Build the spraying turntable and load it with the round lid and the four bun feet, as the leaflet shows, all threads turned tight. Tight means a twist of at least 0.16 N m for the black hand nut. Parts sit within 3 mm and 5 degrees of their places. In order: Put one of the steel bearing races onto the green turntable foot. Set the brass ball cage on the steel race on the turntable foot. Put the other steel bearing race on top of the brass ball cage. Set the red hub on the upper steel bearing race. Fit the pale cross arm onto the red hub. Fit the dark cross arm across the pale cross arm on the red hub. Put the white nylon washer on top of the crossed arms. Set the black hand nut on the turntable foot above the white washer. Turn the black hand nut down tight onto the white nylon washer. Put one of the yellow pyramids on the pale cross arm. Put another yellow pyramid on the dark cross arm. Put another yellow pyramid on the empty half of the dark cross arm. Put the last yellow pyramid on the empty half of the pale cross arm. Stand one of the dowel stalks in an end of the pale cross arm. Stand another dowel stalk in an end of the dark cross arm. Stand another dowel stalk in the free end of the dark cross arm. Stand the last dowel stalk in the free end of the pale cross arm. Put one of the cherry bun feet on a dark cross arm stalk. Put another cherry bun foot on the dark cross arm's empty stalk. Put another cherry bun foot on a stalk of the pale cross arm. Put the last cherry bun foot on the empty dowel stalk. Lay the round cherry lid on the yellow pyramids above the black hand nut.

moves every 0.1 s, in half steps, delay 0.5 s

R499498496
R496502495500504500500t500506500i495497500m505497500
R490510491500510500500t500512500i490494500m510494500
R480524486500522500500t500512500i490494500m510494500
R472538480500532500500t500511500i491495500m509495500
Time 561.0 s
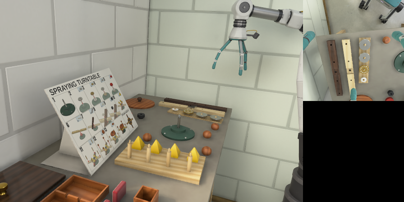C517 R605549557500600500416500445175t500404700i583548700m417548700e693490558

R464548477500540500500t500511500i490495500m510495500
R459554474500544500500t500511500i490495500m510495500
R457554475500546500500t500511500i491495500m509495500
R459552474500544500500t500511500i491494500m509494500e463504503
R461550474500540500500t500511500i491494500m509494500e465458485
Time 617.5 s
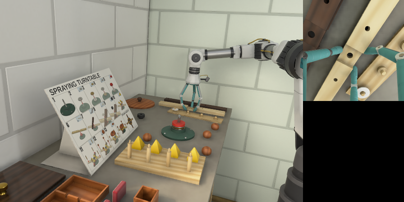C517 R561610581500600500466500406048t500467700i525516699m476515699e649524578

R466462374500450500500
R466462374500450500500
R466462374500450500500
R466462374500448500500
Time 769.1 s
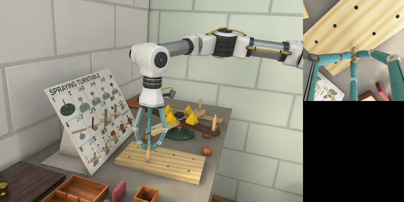C517 R504593434500600500506500400009t500491699i510506699m490506699e571511494

R516472629
R514490606
R509502577501500498500
R506508543
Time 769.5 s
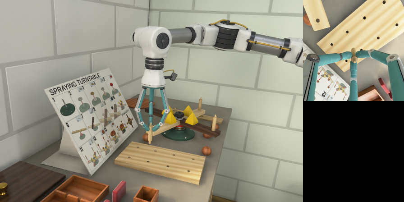C517 R505582445499600500506500400009t500491699i510506699m490506699e574506502

hold
hold
Rt500507498i489495496m509493496
hold
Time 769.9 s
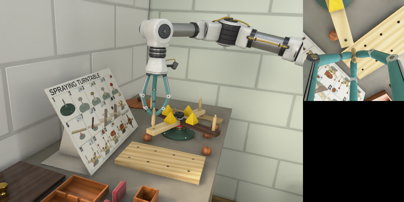C517 R508577468499600500506500400009t500491699i510506699m490506699e583504519

hold
R502500499498500499500
R502502501
R504508501
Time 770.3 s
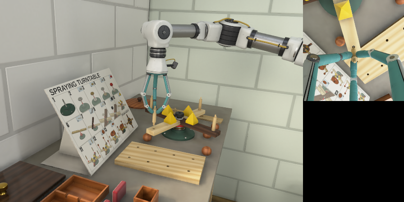C517 R508578472500600500506500400009t500491699i510506699m490506699e583504520

R502514501498500499500
R502518499i490494496m510495496
R501520498
R501518498
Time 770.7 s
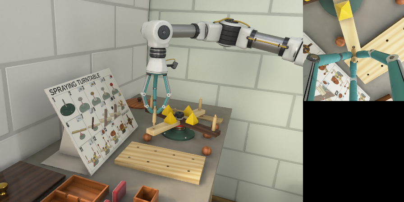C517 R508578472500600499506499400009t500491699i510507699m490505699e583505520

R503516497
R503516497
R503514497
R501508498
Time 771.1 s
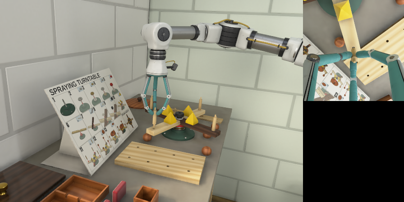C517 R508581472501600498506498400009t500491699i510507699m490506699e583506521

hold
hold
hold
Rt500505498i492496497m507496497
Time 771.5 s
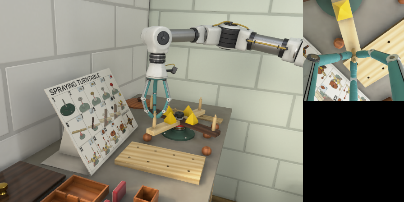C517 R508584472501600498506498400009t500491699i510506699m490506699e583508521

Rt500502499i497499499m502498499
Rt500499500i501500500m499500500
Rt500499500i501501500m499501500
Rt500498500i502501500m499501500
Rt500498500i502501500m498501500
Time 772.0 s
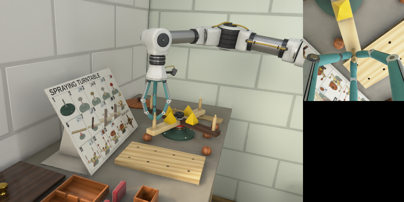C517 R508585472501600498506498400009t500491699i510506699m490506699e583508521

Rt500493500i505502500m495503500
Ri504502500m496502500
Rt500495500
hold
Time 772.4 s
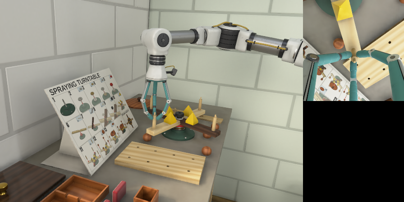C517 R508585472501600498506498400013t500489699i512507699m488507699e583508521

hold
hold
R501482496e501488498
R507464496t500496500i503501500m497502500
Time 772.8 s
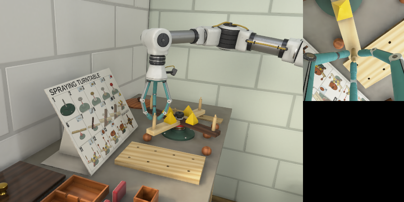C517 R508585472501600498506498400024t500482699i516510699m484509699e583508521

R530452490500496500500t500491500i508504500m492505500
R561452484502492501500t500489500i510505500m490506500
R592468476502486501500
R614488472502484501500
R625506469500482500500i501501500
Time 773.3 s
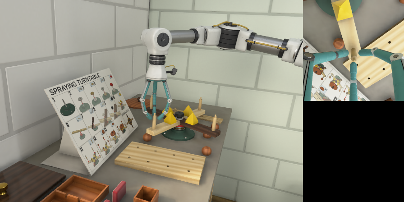C517 R508583472501600498506498400026t500480699i517510699m483509699e583506521

R630516466500482500500
R630520466501480498500
R630526466501480498500
R626536467501482498500
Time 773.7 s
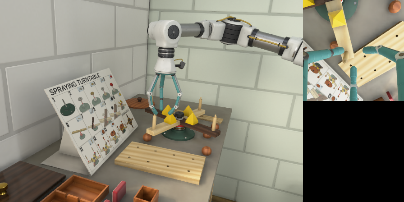C517 R520577469500600499512499401048t500470699i527515699m474515699e589502527

R619550469501482498500e525514530
R599566474501486498500
R572576479501490498500
R543574487501494498500
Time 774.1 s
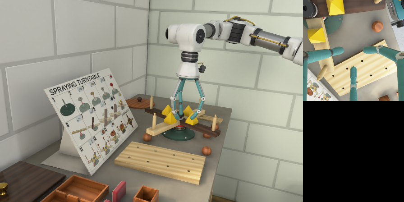C517 R540581465499600500523500403048t500469699i527515699m473515699e595502535

R521562491
R509540496
hold
hold
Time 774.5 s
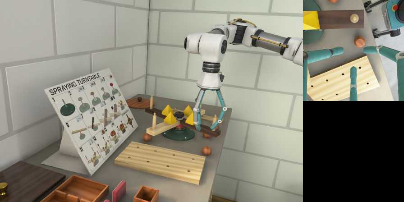C517 R557590461499600500531500405048t500469699i527515699m473515699e598504538

hold
hold
R501514496
R501530496
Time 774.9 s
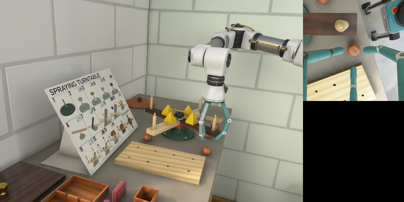C517 R559598460500600500532500405049t500469699i527515699m473515699e597509538

R501548496
R501558498
R502558499
R502550499
R502532499
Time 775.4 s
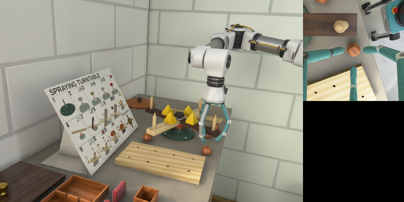C517 R560600460500600500532500405049t500469699i527515699m473515699e597510538

R501516498
hold
Rt500502500i498499500m502499500
Rt500508500i493496500m507496500
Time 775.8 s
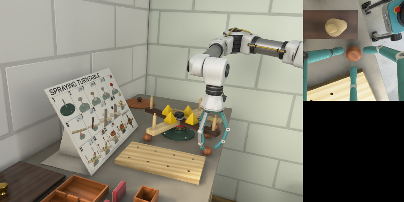C517 R560609460501600500532500405049t500469699i527515699m473515699e595515538

Rt500512500i490494500m510494500
Rt500511500i490494500m510494500
Rt500502499i497498499m503498499
Rt500504498i492495497m508495497
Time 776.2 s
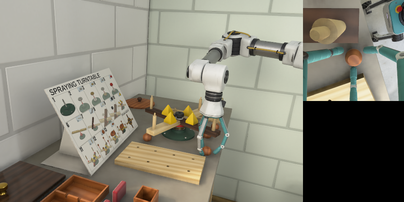C517 R560612460500600500532500405048t500469699i527515699m473515699e595516538

Rt500509496i486492494m513493494
Ri487493495m513494495
Rm512494496
Rt500508498
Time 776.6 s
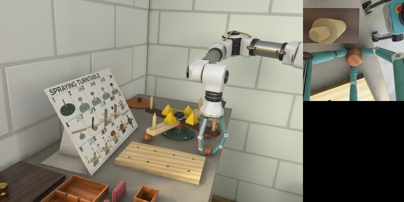C517 R559612460500600500532500405032t500479700i520512700m480511700e595516538

hold
hold
R501478496
R502456499e510472507
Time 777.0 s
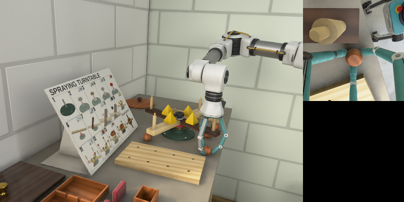C517 R560612460500600500532500405031t500479698i520511699m481511699e595516538

R504420501
R507394506
R509374513
R514366523
R521362537
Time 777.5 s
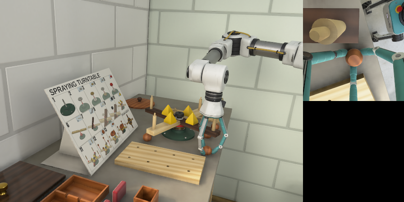C517 R559611460500600500532500405031t500479698i520511699m481511699e595515538

R528366547
R533374553e574448541
R533384553e573452537
R527404545
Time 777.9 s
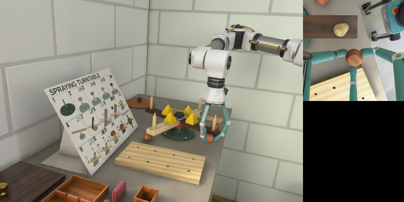C517 R560595462500600500532500405031t500479698i520511699m481511699e600505541

R520426533
R513456520
R506476508i487492496m512495497
hold
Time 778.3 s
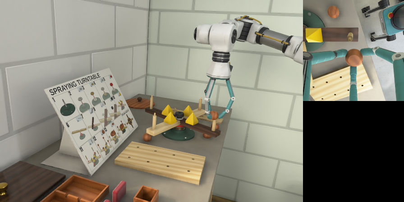C517 R564574469500600500532500405031t500479698i520511699m481511699e611496547

hold
hold
hold
R501520498
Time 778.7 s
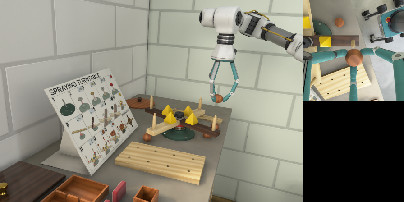C517 R567563475500600500532500405031t500479698i520511699m481511699e616493549

R501542498
R501566498
R501574498
R501568498
R501554498
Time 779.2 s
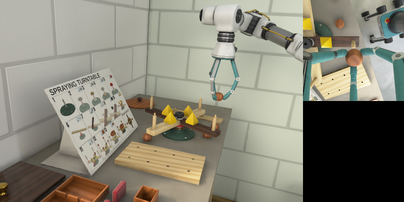C517 R568562475500600500532500405031t500479698i520511699m481511699e616493549

R501538498
R501530498
hold
R503510497
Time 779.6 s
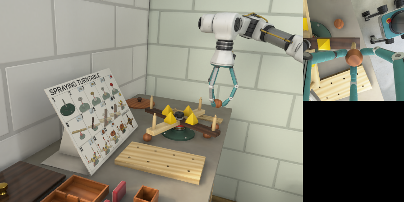C517 R567572475500600500532500405031t500479698i520511699m481511699e615498550

hold
hold
R501498498
hold
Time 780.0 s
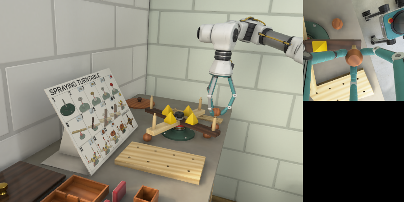C517 R567579475500600500532500405031t500479698i520511699m481511699e614501550

Rt500504499i493496498m506497498
Rt500501500i500500501m500500501
Rt500499500i501500500m499501500
Rt500498500i501501500m499501500
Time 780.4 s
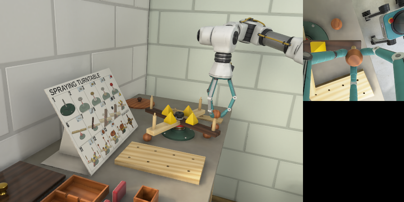C517 R567580475500600500532500405031t500479698i520511699m481511699e614502550

Rt500497500i501501499m498501499
Rt500497500i502501500m498501500
Rt500495500i504502500m496502500
Rt500495500i504502500m496502500
hold
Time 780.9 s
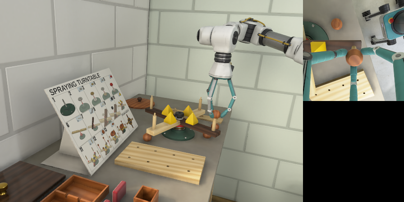C517 R567580476500600500532500405034t500477699i521512700m480512699e614502550

Rt500498501i501501500m498501500
hold
hold
R501478496
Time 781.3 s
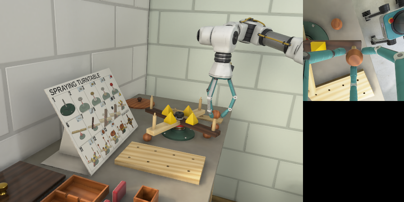C517 R567580476500600500532500405044t500472699i525514699m476514699e614502550

R501458498500498500500
R500444506500488500500
R502444515500476500500t500499500i501501500m499500500e524482509
R502454523500464500500e531486515
R502466530500456500500
R501478532500452500500
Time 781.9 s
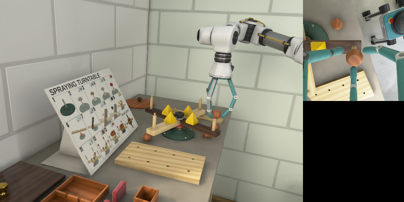C517 R567579475500600500532500405047t500470700i526515699m474515699e614501550

R501484534500450500500
R503490534500450500500
R503494534500450500500
R501496534500450500500
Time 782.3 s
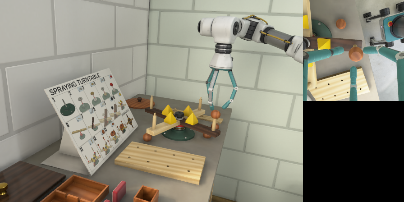C517 R567571478500600500544500410049t500469700i527516699m474515699e618498552

R501498534502450501500
R501502534502450501500
R501506532502450501500
R503512534500450500500
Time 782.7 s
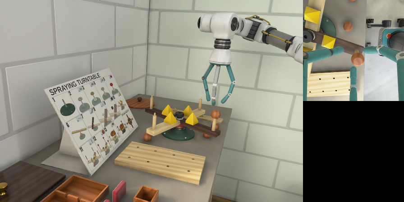C517 R567568484500600499567499426049t500469700i527516699m473515699e622500554

R503520534500450500500
R501540532500454500500e529524516
R501558525499460502500
R502566515501472502500
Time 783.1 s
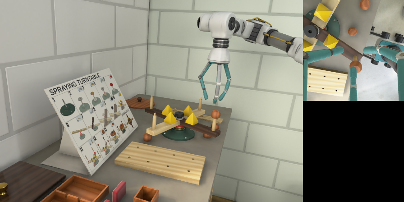C517 R567569490500600500585500447049t500469700i527516699m473515699e626502557

R502562507
R502542501
R501522498500498500500
hold
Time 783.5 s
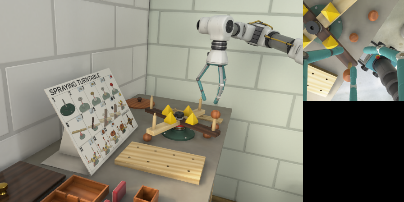C517 R568573495501600499596499471049t500469700i527516699m473515699e629506559

hold
hold
hold
R501512496
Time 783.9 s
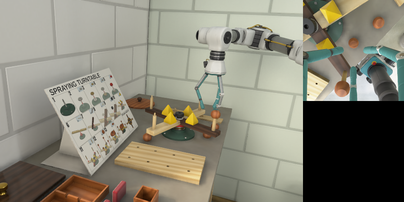C517 R568582497500600500598500480049t500469700i527516699m473515699e630510560

R501530496
R503558497
R501578498
R502592499
R501596498e498538501
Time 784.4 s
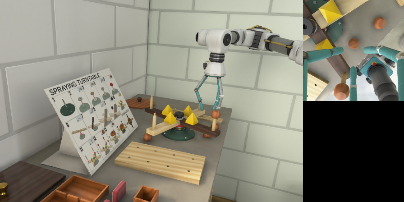C517 R568583497500600500598500480049t500469700i527516699m473515699e630510560

R503588497
R503578497
R501562496
R501550498
